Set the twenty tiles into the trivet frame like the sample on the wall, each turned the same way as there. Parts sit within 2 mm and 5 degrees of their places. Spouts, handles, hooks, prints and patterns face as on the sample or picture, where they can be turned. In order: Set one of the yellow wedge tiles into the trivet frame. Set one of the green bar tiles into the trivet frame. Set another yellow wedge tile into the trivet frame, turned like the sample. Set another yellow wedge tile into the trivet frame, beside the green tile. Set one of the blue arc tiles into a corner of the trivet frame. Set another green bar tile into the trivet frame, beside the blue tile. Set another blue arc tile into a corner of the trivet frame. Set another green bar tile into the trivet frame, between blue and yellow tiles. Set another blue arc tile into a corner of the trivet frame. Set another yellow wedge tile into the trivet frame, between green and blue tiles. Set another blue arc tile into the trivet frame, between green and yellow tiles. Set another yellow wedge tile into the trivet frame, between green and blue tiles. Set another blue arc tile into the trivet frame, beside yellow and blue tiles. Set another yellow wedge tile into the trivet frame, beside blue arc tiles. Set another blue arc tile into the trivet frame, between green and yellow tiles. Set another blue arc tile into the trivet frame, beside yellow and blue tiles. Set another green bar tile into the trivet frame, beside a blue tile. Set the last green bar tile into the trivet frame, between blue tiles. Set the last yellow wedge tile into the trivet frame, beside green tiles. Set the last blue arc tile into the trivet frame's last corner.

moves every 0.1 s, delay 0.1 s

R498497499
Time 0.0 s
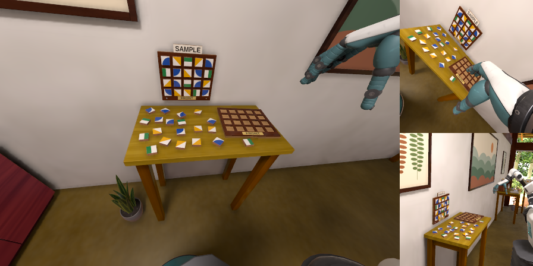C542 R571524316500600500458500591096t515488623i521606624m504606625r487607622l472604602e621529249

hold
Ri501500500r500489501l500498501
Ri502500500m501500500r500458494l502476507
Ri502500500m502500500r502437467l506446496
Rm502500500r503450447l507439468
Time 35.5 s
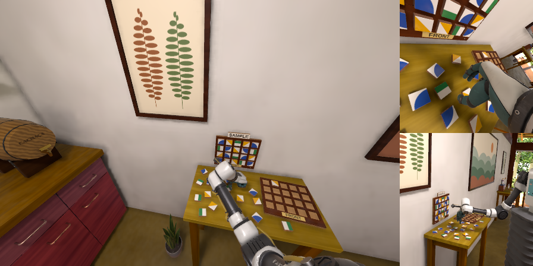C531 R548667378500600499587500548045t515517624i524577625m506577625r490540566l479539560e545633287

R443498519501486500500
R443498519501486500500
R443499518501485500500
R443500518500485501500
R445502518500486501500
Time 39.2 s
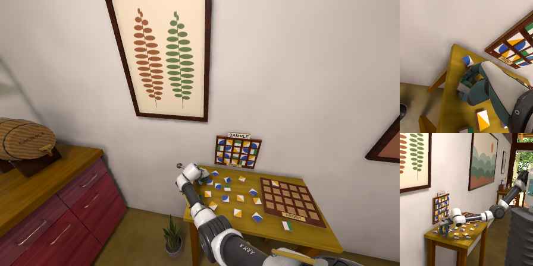C531 R500679395500600500551500586033t515524624i524572625m506572625r490540561l479539555e512623297

Rm500494499r500501497l500501498
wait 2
R500499498r500501498l500501499
hold
R500498498
Rt500513497r499501499l500501499
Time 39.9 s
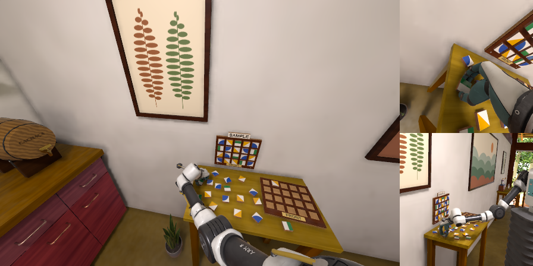C531 R500680395500600500551500586033t515524624i524572625m506572625r490542556l478541552e512624297

hold
hold
R499488498
R501478498
R508473498500499500500
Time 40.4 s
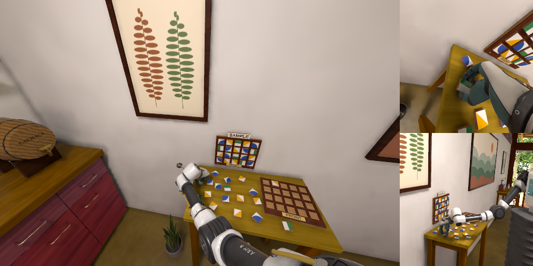C531 R500677394500600500551500586033t515524624i524572625m506572625r489542556l478542551e513624296

R519476498500498500500
R534480497500497500500
R547483496500497500500
R556488496500497500500
R558494495500497500500
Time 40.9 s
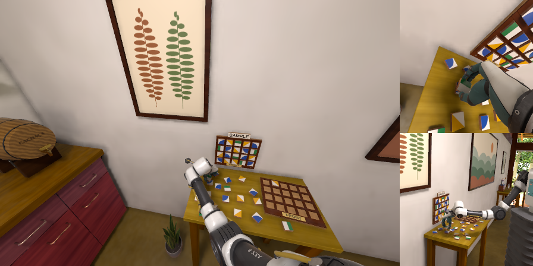C531 R515668393500600500548500588033t515524624i524572625m506572625r489542556l478542551e521628294

R559498495500497499500
R558498495500497499500
R557498495500497500500
R558498495500497500500
R559498495500497500500
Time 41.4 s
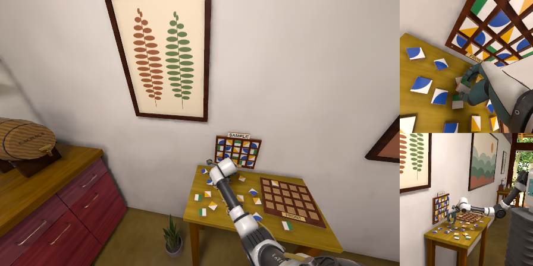C531 R543667392500600500543500590033t515524624i524572625m506572625r489542556l478542551e546631291

R558498495500497500500
R558498495500497500500
R558498496500497500500
R558497496501497500500t502513497i499493498r500501500
R558497495501497500500
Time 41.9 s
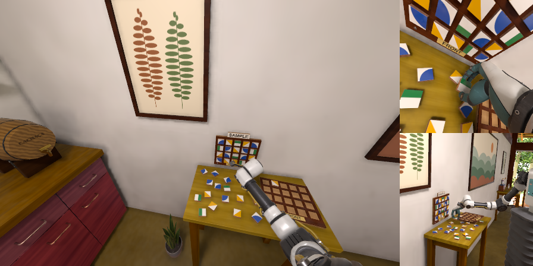C531 R573667390500600500538501593033t515524624i524572625m506572625r489542556l478542551e574624288

R558498495500497500500
R558498495500497500500
R558498496500497499500
R557498496500497499500
R558499496500497500500
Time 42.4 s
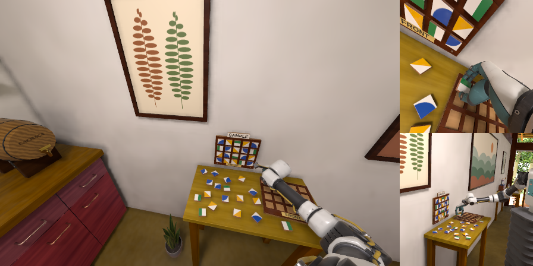C531 R601667388500600500533500595033t515524624i524572625m506572625r490543556l478542551e595608284

R556500495501497500500
R552505495501497500500
R543509496500497499500
R530510497
R517507498500499499500
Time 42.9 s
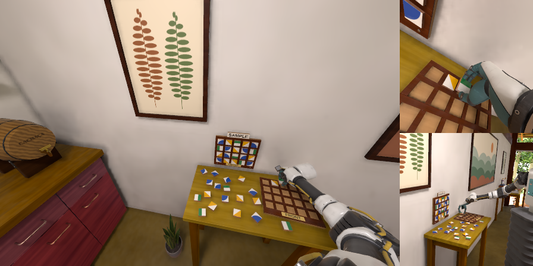C531 R628671387500600500527500596033t515524624i524572625m506572625r490543556l478542551e598601288

R506503498
hold
hold
hold
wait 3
R497497498
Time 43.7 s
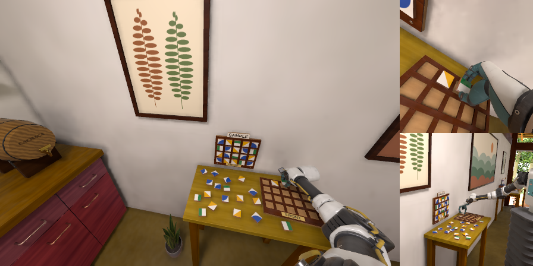C531 R630672387500600500527500596033t515524624i524572625m506572625r490543556l478542551e597602289

R497497498500499500500
hold
hold
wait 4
R498502498
R498507497
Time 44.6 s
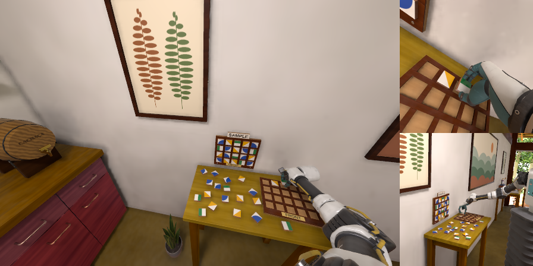C531 R630672386500600500526500596033t515524624i524572625m506572625r490543556l478542551e597601289

R497509497
R498506498t500510498i499495500m500495499
Rt500503500i500498500m500498500
R498498498t500499500i500501500m500501500
R498497498t500497500i500503500m500503500
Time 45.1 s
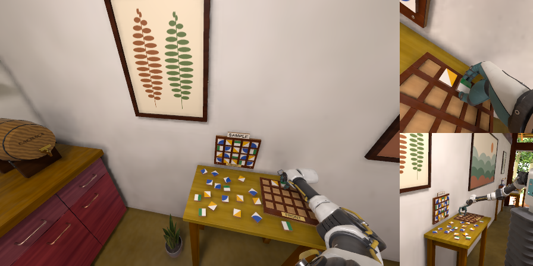C531 R630676386500600500526500597034t515524624i523572625m506572625r490543556l478542551e595604290

hold
hold
Rt500498500i500499500r500499502l500499501
Ri500499500r500500504l500499503
R499492498r500499504
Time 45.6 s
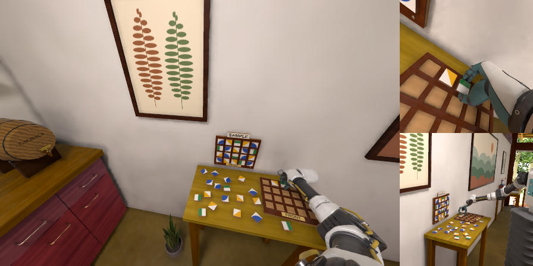C531 R629676386500600500526500597040t515520624i523575625m506575626r490542557l478541552e595604290

R499482498t500499500r500498506l501499506
R493476498500499500500t500497500i500502500m500502500r500498505l501499503
R483479497500498500500r500500503l500500503
R468487495500498500500i500502500m500501500r500500502l500500502
R453491493500497500500r500500502
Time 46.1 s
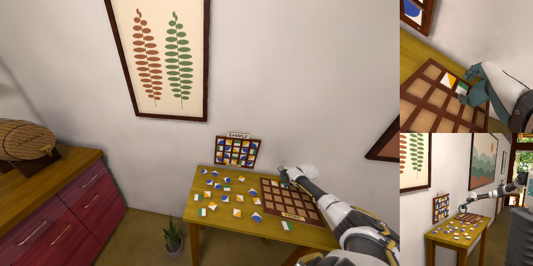C531 R626669386500600500525500597044t515517624i523576625m506577626r490541564l478540557e601599287

R443493492500497500500
R440496492500497500500
R439498493500497501500
R440499493500496501500l501499501
R440498493500496501500
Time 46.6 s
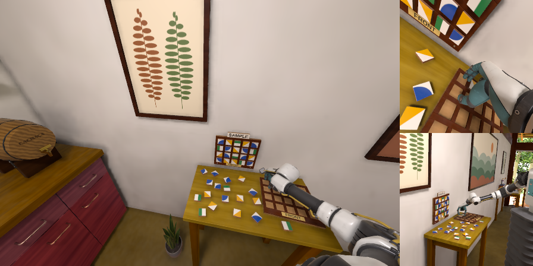C531 R599667383500600500520500598045t515517624i523576625m506577626r490541566l478540559e604599280

R440498493500497500500
R440498493500497500500
R441499493500496500500
R440499493499496500500
R440499493499497500500
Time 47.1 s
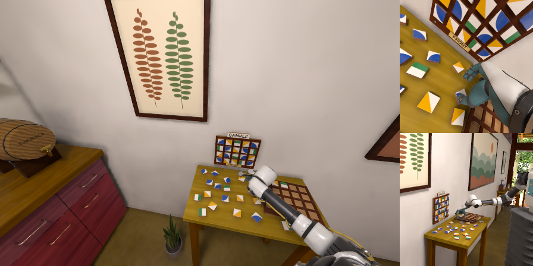C531 R570667379500600501514499599045t515517624i523576625m506577626r490541566l479539560e593615277

R440499494500497500500
R440499494500496500500
R441499493500496500500
R441499493500497500500
R441500493500497500500
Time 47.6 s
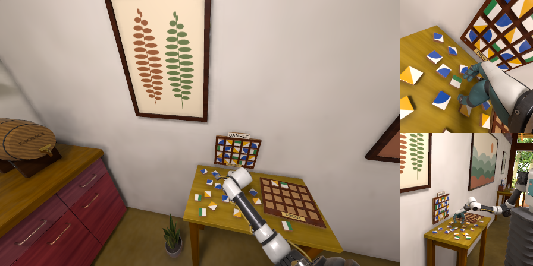C531 R538667376500600500508500600045t515517624i523576625m506577626r490541566l479539560e560635276

R441501493500497500500
R445506493500496500500
R453513494500496500500
R466516496
R478514497500498500500
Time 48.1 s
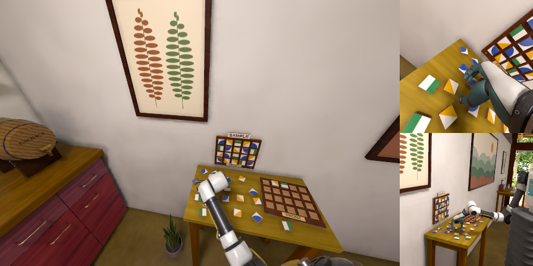C531 R514672373500600500502500600045t515517624i523576625m506577626r490541566l479539560e535639273

R488508498
hold
hold
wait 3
R501499500
hold
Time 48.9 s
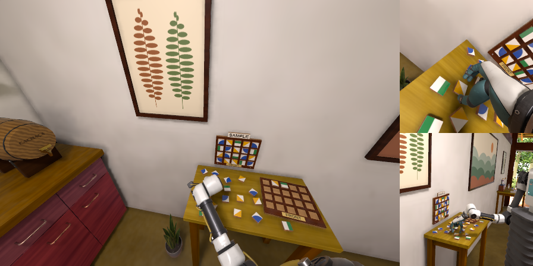C531 R511674373500600500501500600045t515517624i523576625m506577626r490541566l479539560e532639273

R501499500
hold
hold
hold
R499506499
R499512498t500501500m500499500
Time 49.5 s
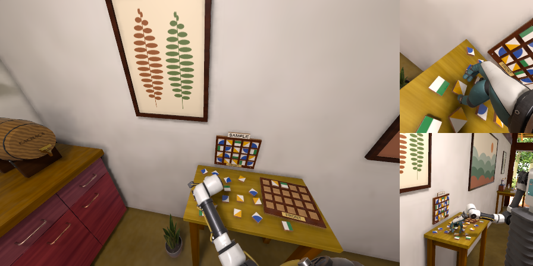C531 R511674373500600500501500600045t515517624i523576625m506577626r490541566l479539560e533639273

R499513498t501506499i500497499m500497499l500500499
R500507499t500505500i500495500m500495500l500501500
R500503499t500504500m500495500
R500501499t500503500i500496500m500495500
Rt500499500i500498500m500499500
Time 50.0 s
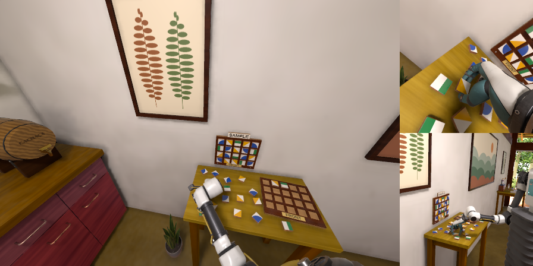C531 R511679373500600500501500600036t515521624i523572625m506572625r490541566l478540560e533639272

Rt500505499m500498499l500500499
Rt501511498i500496499m500496498r500500497l500500498
Rt501515497i499494499m500494498l501500497
Rr500500497
Ri499494499m500493499r500500497l501501498
Ri500493499l501500498
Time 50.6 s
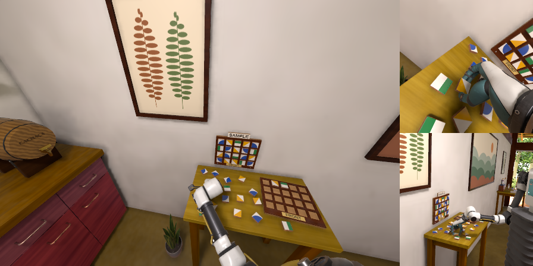C531 R511680373500600500501500600033t515523624i523571625m506571625r490541563l479540557e533639272

R499493499r500500497l500500498
R499483499l500500498
R503476499500504501500r500501497l500500498
R512475498500509501500
R525479496500515500500r500501497l500501498
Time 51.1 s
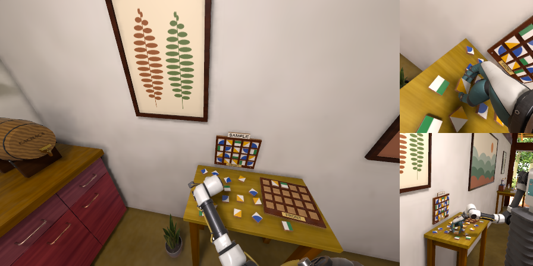C531 R513673373499600500507500600033t515523624i524571625m507571625r490541558l479540553e534639273

R539481494500518500500
R550486493500520499500
R555491492500520499500r500501499l500501499
R556497491500520500500
R556498492500520500500
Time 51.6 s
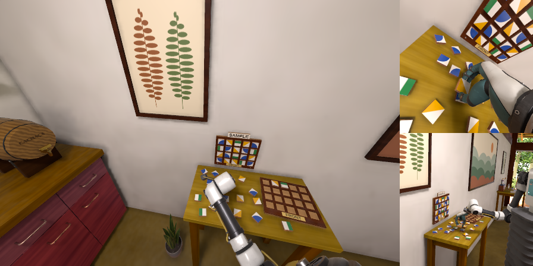C531 R537667369500600500539500592033t515523624i524571625m507571625r490542556l478542551e551638272

R556498492500520500500
R556498492500520499500
R555499492500520499500
R556499492499520500500
R556498492499521500500
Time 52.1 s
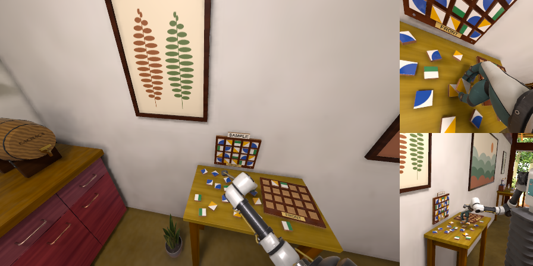C531 R562667366500600500565500576033t515523624i524571625m507571625r490542556l478542551e571633271

R556498492500521500500
R555498492500520499500
R555498492500520499500
R556498492500520500500
R555499492500520500500
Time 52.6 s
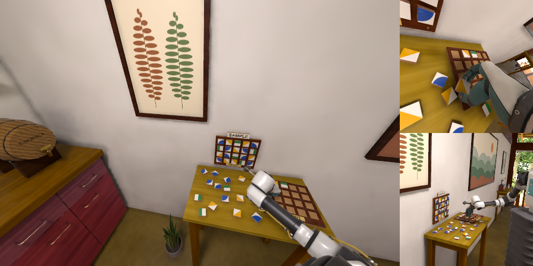C531 R590667362500600500587500549033t515523624i524571625m507571625r490542556l478542551e593616273

R556498492500520500500
R556498492500521500500
R556497492500521500500
R556498492499521499500
R555498492499520499500
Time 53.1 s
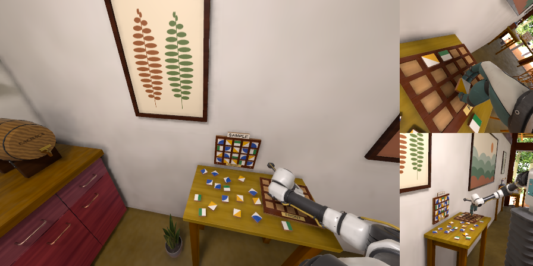C531 R618668359499600501599501516033t515523624i524571625m507571625r490542556l478542551e607595277

R555499492500520500500
R553502492500520500500t502514497r499501500
R546507493500520499500
R534511493500517499500
R520510495500512499500
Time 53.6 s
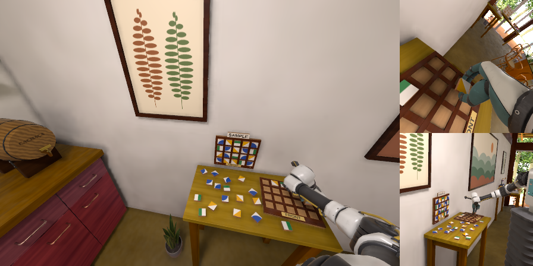C531 R644670356499600500598501482033t516523624i524571625m507571625r489543556l478542551e605596281

R509506497500507499500
R502501498
hold
hold
hold
